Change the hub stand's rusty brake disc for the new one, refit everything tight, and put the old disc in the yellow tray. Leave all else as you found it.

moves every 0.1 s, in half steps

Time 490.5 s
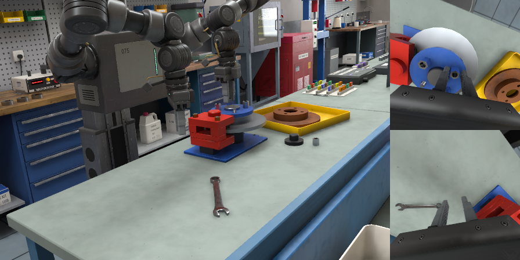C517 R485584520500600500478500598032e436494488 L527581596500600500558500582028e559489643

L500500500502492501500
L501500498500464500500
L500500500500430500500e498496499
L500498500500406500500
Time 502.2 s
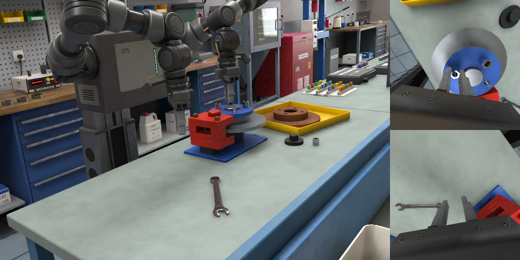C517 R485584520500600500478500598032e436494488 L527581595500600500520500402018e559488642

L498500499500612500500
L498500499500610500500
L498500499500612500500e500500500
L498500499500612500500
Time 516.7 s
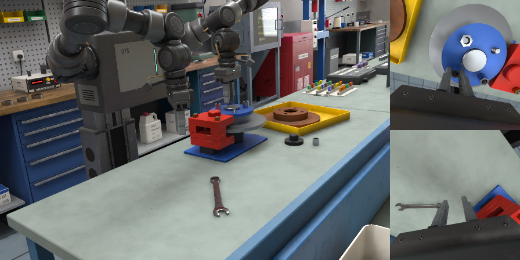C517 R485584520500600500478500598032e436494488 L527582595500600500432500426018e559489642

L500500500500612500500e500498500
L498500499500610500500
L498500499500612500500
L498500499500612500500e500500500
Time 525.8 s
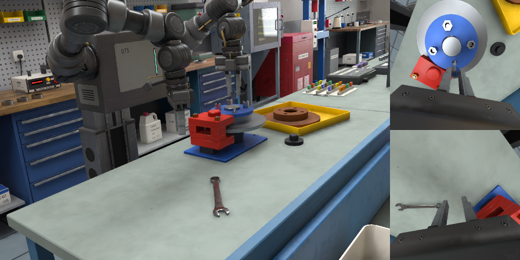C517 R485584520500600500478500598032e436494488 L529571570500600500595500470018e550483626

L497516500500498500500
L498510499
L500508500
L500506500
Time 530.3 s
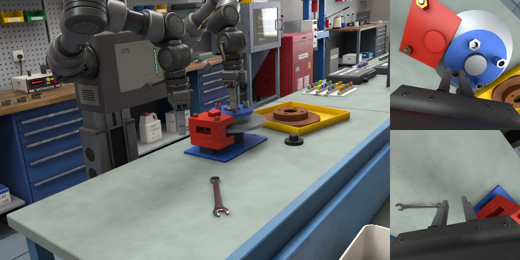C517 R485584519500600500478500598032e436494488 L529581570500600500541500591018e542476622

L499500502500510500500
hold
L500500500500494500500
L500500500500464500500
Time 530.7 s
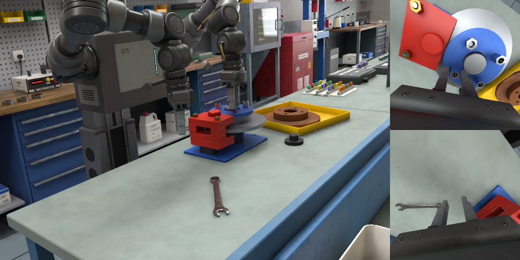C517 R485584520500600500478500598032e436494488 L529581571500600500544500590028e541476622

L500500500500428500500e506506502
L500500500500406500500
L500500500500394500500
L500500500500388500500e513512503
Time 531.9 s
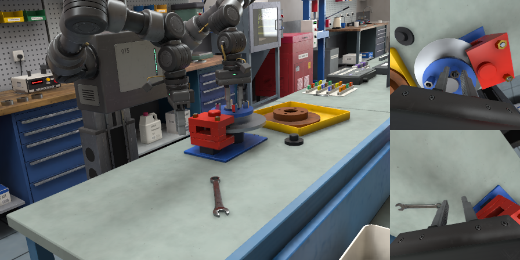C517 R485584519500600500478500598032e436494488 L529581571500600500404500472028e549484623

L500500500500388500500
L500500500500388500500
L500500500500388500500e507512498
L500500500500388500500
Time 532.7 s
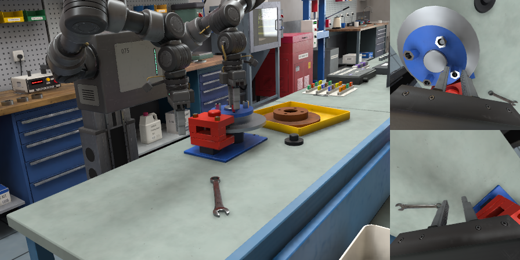C517 R485584519500600500478500598032e436494488 L529581570500600500537500407028e552489623

L499500502500388500500
L499500502500388500500e506510499
L500500500500390500500
L500500500500400500500
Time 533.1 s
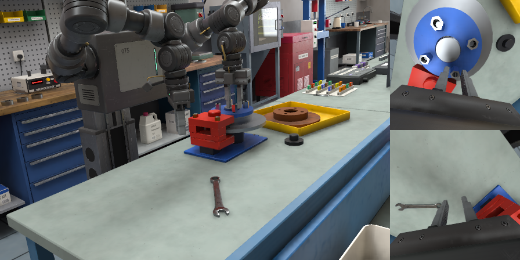C517 R485584519500600500478500598032e436494488 L529581570500600500594500466028e554492624

L500500500502414501500e498500499
L500500500502448501500
hold
hold
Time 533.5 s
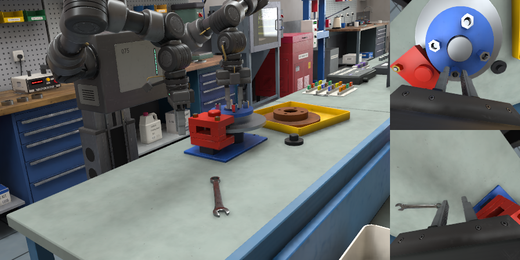C517 R485584519500600500478500598032e436494488 L529581570500600500600500506028e554492623

L500500500500500500482
hold
hold
hold
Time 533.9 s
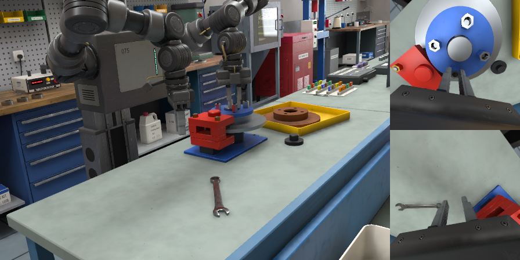C517 R485584519500600500478500598032e436494488 L529581570500600500600500506019e554492623

hold
L500500500500500500492
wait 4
L500500500500536500500
L500500500498574499500e493488499
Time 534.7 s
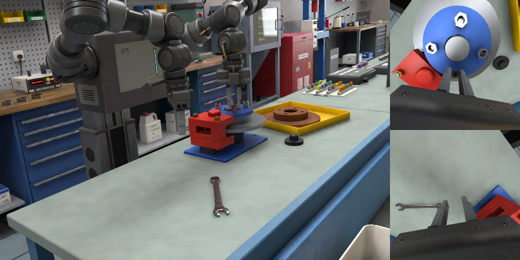C517 R485584519500600500478500598032e436494488 L529581570500600500599500488018e554492623

L500500500498594499500
L500500500500604500500
L500500500500610500500e490484500
L500500500500610500500
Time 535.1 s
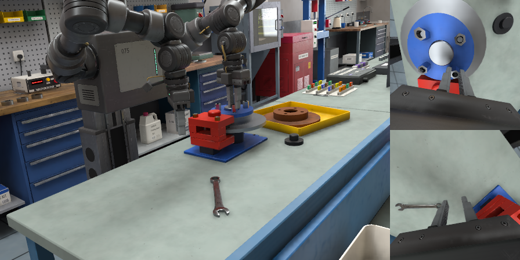C517 R485584520500600500478500598032e436494488 L529581570500600500562500421018e552489623

L500500500500612500500
L500500500500612500500
L500500500500612500500e490484500
L500500500500612500500
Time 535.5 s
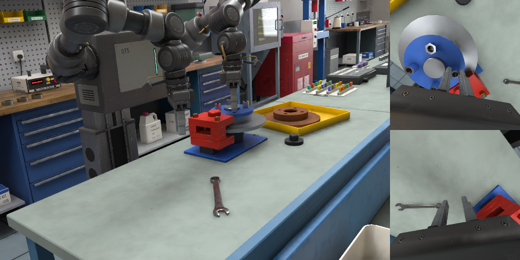C517 R485584520500600500478500598032e436494488 L529581570500600500483500402018e550486623

L500500500500610500500
L500500500499610502500e492486501
L500500500499610502500
L500500500500612500500
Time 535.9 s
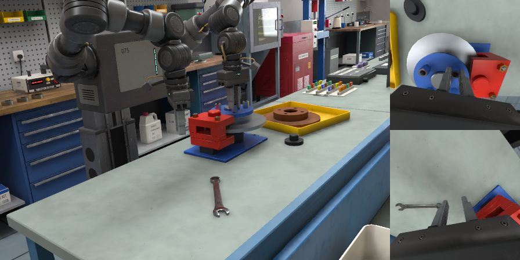C517 R485584520500600500478500598032e436494488 L529581570500600500416500446018e548483623

L500500500500612500500
L498500499499610502500e487484500
L498500499500612500500
L498500499500612500500
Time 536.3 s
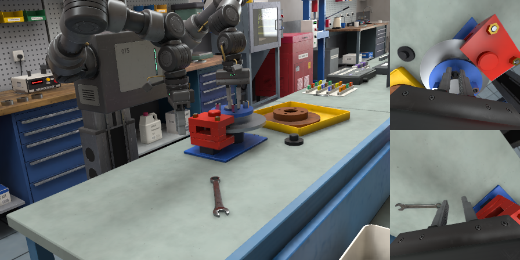C517 R485584520500600500478500598032e436494488 L529581571500600500403500526018e545480622

L498500499499612502500
L498500499499614502500e488486499
L498500499500612500500
L498500499500610500500
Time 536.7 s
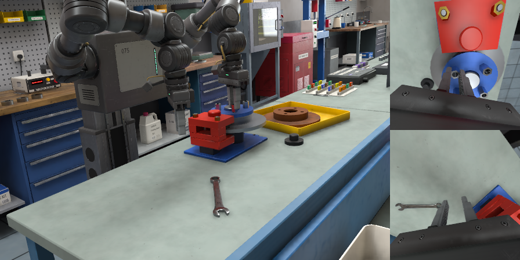C517 R485584520500600500478500598032e436494488 L529581570500600500455500589018e543477622

L498500499499610502500e503502502
L498500499500610500500
L498500499500602500500
L498500499499584502510
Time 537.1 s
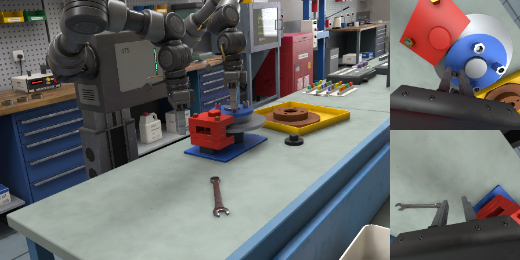C517 R485584520500600500478500598032e436494488 L529581570500600500530500595018e542477622

L498500499500550500500
L498500499500518500500
hold
L502500501500494500500
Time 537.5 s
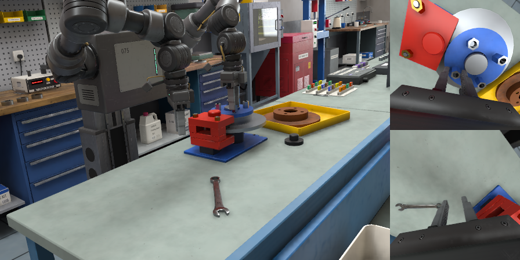C517 R485584519500600500478500598032e436494488 L529581570500600500544500590028e542476622

L500500503500464500500
L499500502500430500500
L502500501500406500500
L502498501500394500500
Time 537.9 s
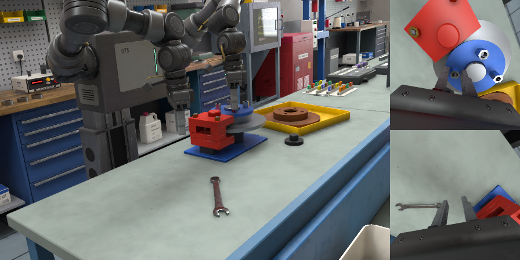C517 R485584519500600500478500598032e436494488 L529581570500600500490500600028e544478622

L500500500500388500500
L498500499500388500500e509510502
L498500499500388500500
L500500500500388500500
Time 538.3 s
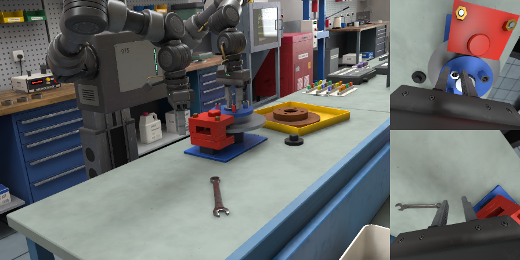C517 R485584519500600500478500598032e436494488 L529581570500600500419500559028e546481623

L500500500500390500500
L500500500500390500500e509510502
L499500502500390500500
L499500502500388500500
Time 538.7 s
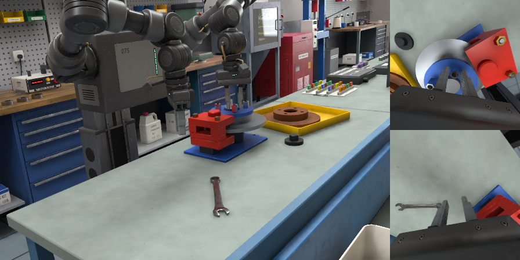C517 R485584519500600500478500598032e436494488 L529581570500600500402500481028e549484623

L500500500500388500500e507510501
L500500500500388500500
L500500500500388500500
L500500500500390500500
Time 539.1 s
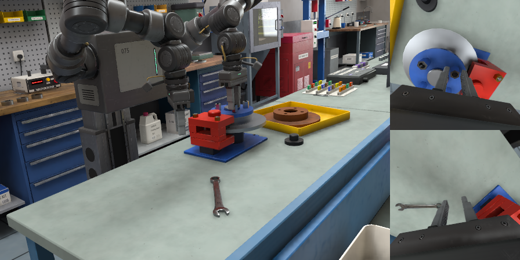C517 R485584519500600500478500598032e436494488 L529581570500600500449500414028e551487623

L500500500500388500500e506510499
L500500500500388500500
L500498500500390500500
L500498500502388501500
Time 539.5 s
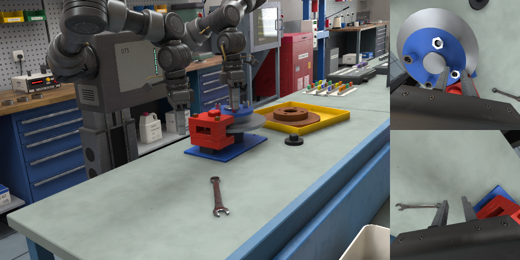C517 R485584519500600500478500598032e436494488 L529581570500600500529500404028e553490624

L500500500502388501500e504510498
L500502500500390500500
L499500502500388500500
L499500502500390500500e500498500
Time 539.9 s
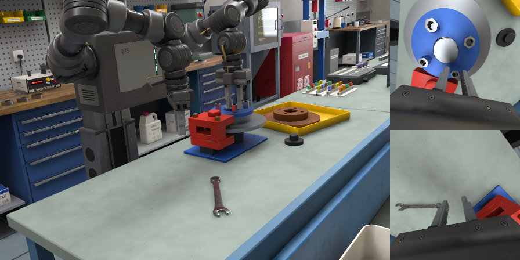C517 R485584519500600500478500598032e436494488 L529581570500600500590500457028e554493624

L500500500500398500500e491486498
L500500500500414500500
L500500500500448500500
L500500500
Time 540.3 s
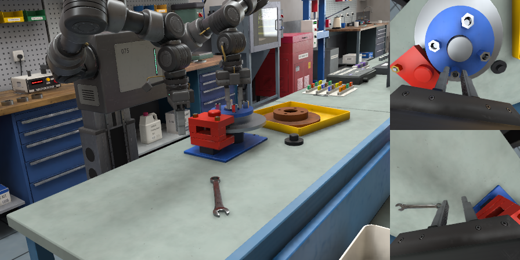C517 R485584519500600500478500598032e436494488 L529581570500600500600500507028e554492623

hold
L500498500500502500482
hold
L500500500500500500500
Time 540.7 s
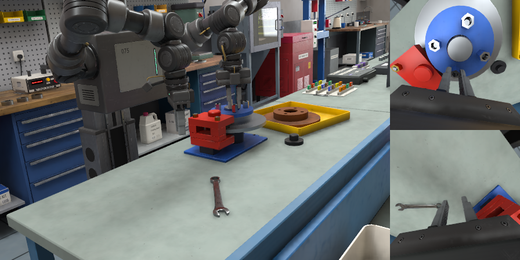C517 R485584519500600500478500598032e436494488 L529581570500600500600500507019e554492623

hold
hold
L499500502500500500492
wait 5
L499500502500536500500
L499500502500574500500e493488499
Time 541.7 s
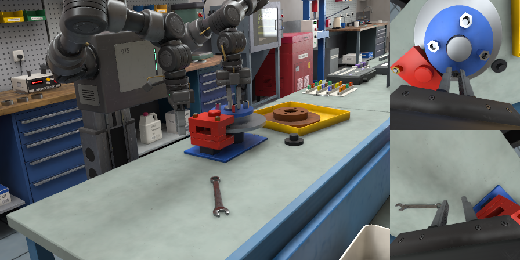C517 R485584519500600500478500598032e436494488 L529581570500600500600500496018e554492623

L500500500500594500500
L500500500500604500500
L500500500500612500500e491486498
L500500500500612500500
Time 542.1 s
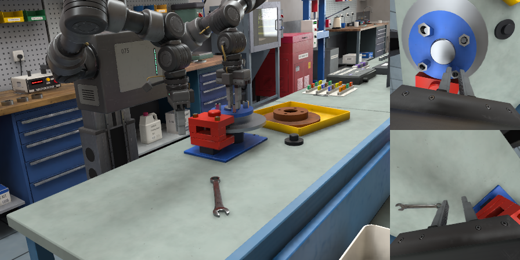C517 R485584520500600500478500598032e436494488 L529581570500600500569500428018e552489623

L500500500500610500500
L500500500500612500500e488486499
L500500500500612500500
L500500500500612500500
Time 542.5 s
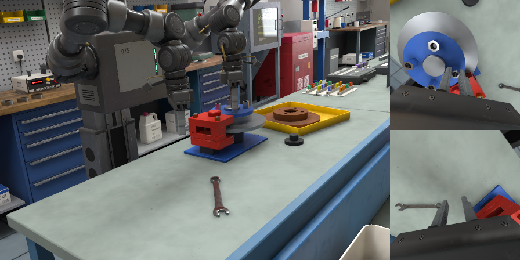C517 R485584520500600500478500598032e436494488 L529581570500600500495500400018e550486623

L500500500500612500500e490484500
L500500500500612500500
L500500500500610500500
L500500500500610500500e490486500
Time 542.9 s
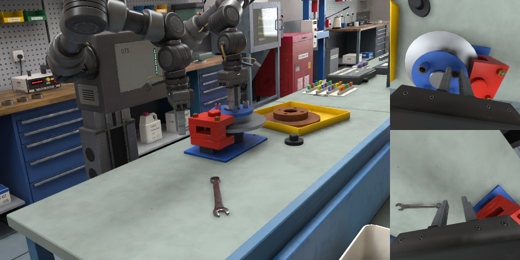C517 R485584520500600500478500598032e436494488 L529581571500600500422500437018e548483623

L500500500500612500500
L498500499500612500500
L498500499500612500500e488486499
L498500499499612502500
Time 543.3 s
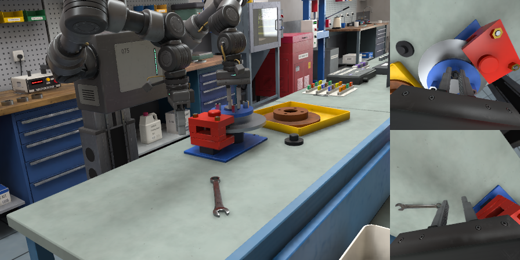C517 R485584520500600500478500598032e436494488 L529581571500600500401500516018e545480622

L498500499499610502500e487486497
L498500499500610500500
L498500499500612500500
L498500499499612502500
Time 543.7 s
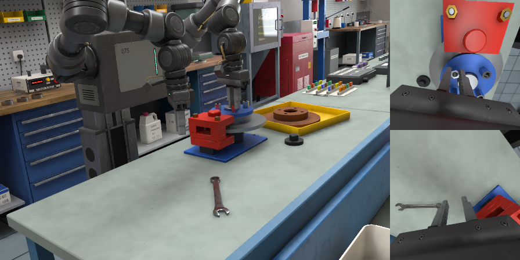C517 R485584520500600500478500598032e436494488 L529581570500600500445500584018e543477622

L498500499499612502500e506504502
L498500499500608500500
L498500499500602500500
L498500499500586500510
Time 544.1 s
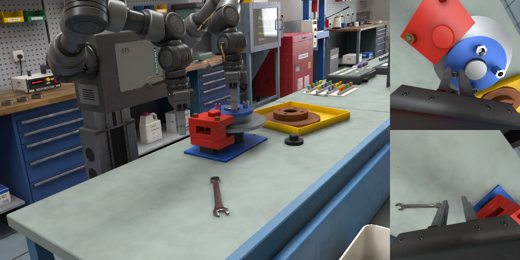C517 R485584520500600500478500598032e436494488 L529581570500600500523500597018e542477622

L498500499500550500500
L497500500500518500500
hold
L502500501500492500500
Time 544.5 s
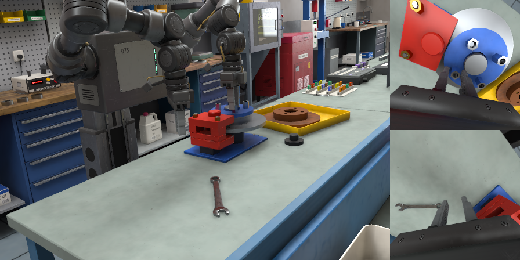C517 R485584519500600500478500598032e436494488 L529582570500600500545500590028e542476621

L502500501500462500500
L500500500500430500500
L500500500500406500500e509508505
L502500501500392500500
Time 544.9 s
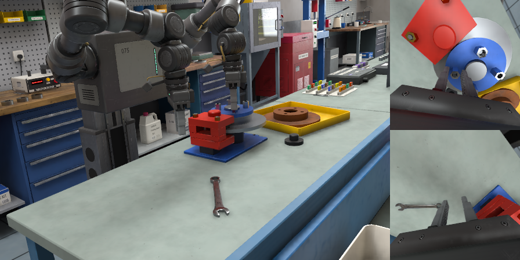C517 R485584519500600500478500598032e436494488 L529582570500600500500500600028e543478622

L502500501500388500500
L498500499500390500500e512512501
L498500499500390500500
L500500500500390500500
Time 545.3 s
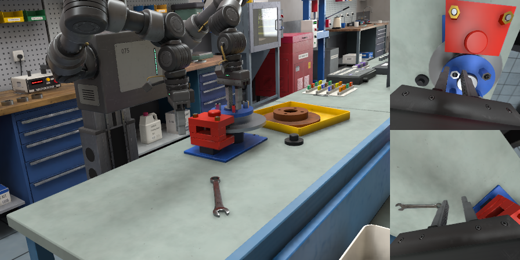C517 R485584519500600500478500598032e436494488 L529582570500600500426500568028e546481622

L500500500500388500500e510512503
L500500500500388500500
L499500502500390500500
L499500502500388500500e509510502
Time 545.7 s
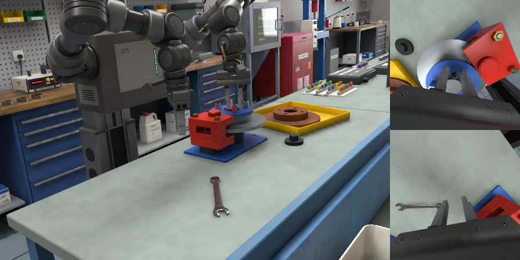C517 R485584519500600500478500598032e436494488 L529582570500600500400500491028e549484623

L500500500500388500500
L500500500500390500500
L500500500500388500500
L500500500500390500500e506510499
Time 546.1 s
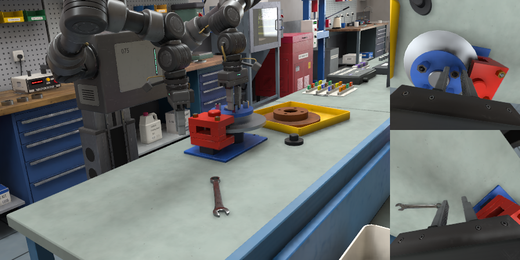C517 R485584519500600500478500598032e436494488 L529582570500600500440500420028e551487623

L500500500500388500500
L499500502500388500500
L499500502502390501500
L500500500502390501500e504508498
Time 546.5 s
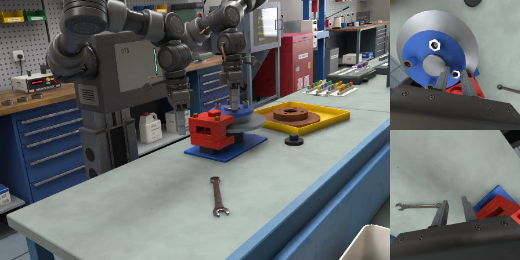C517 R485584519500600500478500598032e436494488 L529582571500600500519500402028e553490623

L500500500500388500500
L500498500501388498500
L500500500500388500500
L500500500500392500500e506510499
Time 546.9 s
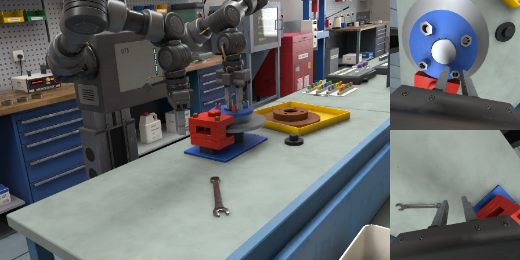C517 R485584519500600500478500598032e436494488 L529581570500600500585500448028e554492623

L500500500500398500500e498498499
L500500500500414500500e490484500
L497500500500448500500
hold
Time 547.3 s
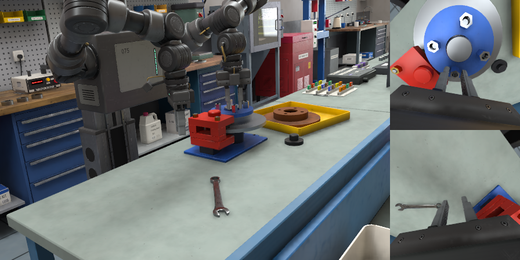C517 R485584519500600500478500598032e436494488 L529582570500600500600500506028e553491623

hold
L503500500500500500482
hold
hold
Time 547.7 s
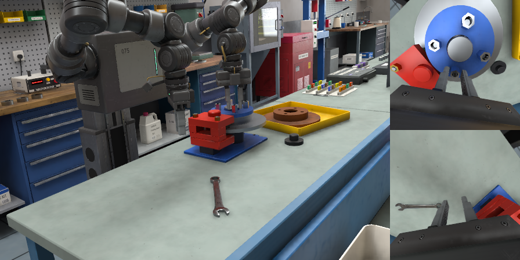C517 R485584519500600500478500598032e436494488 L529582570500600500600500507026e553491623

hold
hold
hold
L499500502500500500492
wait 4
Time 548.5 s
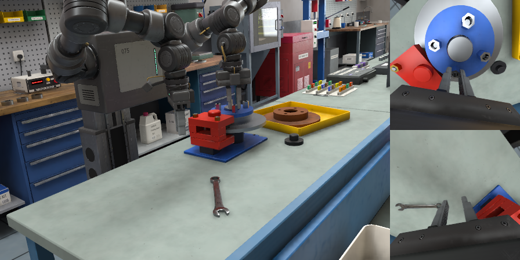C517 R485584519500600500478500598032e436494488 L529582570500600500600500507018e553491623

L499500502500536500500
L499500502500574500500
L499500502500596500500e493488499
L500500500500606500500
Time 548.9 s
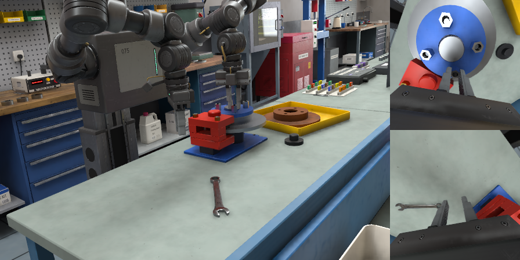C517 R485584519500600500478500598032e436494488 L529582570500600500592500462018e552490623

L500500500500610500500
L500500500500612500500e490484500
L500500500500610500500
L500500500500610500500
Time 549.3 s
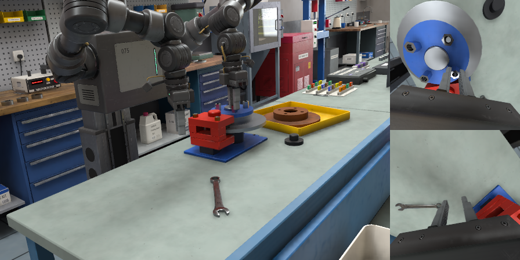C517 R485584520500600500478500598032e436494488 L529582570500600500535500406018e551487623

L500500500500612500500e490486500
L500500500500610500500
L500500500500612500500
L500500500500612500500e488484499
